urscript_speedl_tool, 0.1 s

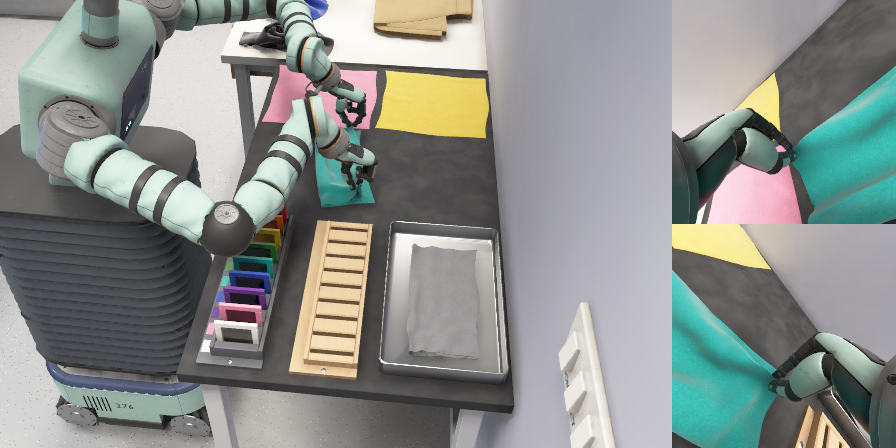R 45 937 1081, -1 100 0, 100 1 6, 0, tips 11 27 104, 15 38 104, 6 38 53. L 31 936 1290, -1 100 0, -98 -1 -18, 0, tips 13 -35 102, 14 -48 103, 6 -38 53. Base. Camera 973, 0 70 72, 100 0 0

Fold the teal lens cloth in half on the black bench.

speedl(in_tool([0.001, -0.009, 0.037, 0.00, 0.00, 0.00]), a=5) # right
rq_move(255) # right
set_thumb([0.000, 0.000, 0.000]) # right
set_index([0.000, 0.000, 0.000]) # right
set_middle([0.000, 0.000, 0.000]) # right
speedl(in_tool([-0.002, -0.002, 0.042, 0.02, 0.03, 0.00]), a=5) # left
rq_move(255) # left
set_thumb([0.000, 0.000, 0.000]) # left
set_index([0.000, 0.000, 0.000]) # left
set_middle([0.000, 0.000, 0.000]) # left
set_base([0.000, 0.000, 0.00])
